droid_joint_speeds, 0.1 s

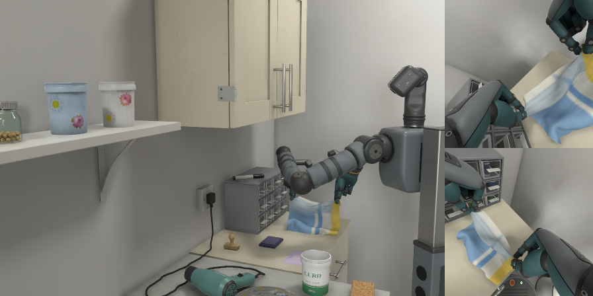R joints 89 -16 -99 108 61 -96 151, 277 173 129, -9 33 -94, 92 -33 -20, 0, tips 16 36 124, 17 51 126, 6 45 63, -10 43 56, -22 42 51. L joints 2 66 7 109 86 -74 -36, 396 312 129, 5 7 -100, -64 76 2, 0, tips 17 -37 125, 17 -50 125, 6 -45 63, -10 -43 56, -22 -42 51. Torso joints 732. Camera -1285 1165 621, 94 -30 -15, -31 -95 -1

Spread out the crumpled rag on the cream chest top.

[-0.41, -0.05, -0.43, 0.02, -0.83, -0.45, 0.02, 1.00, 0.000, 0.000, 0.000, 0.000, 0.000, 0.000, 0.000, 0.000, 0.000, 0.000, 0.000, 0.000, 0.000, 0.000, 0.000, -0.04, -0.46, -0.09, -0.20, -0.13, 0.35, -0.34, 1.00, 0.000, 0.000, 0.000, 0.000, 0.000, 0.000, 0.000, 0.000, 0.000, 0.000, 0.000, 0.000, 0.000, 0.000, 0.000, 0.003]
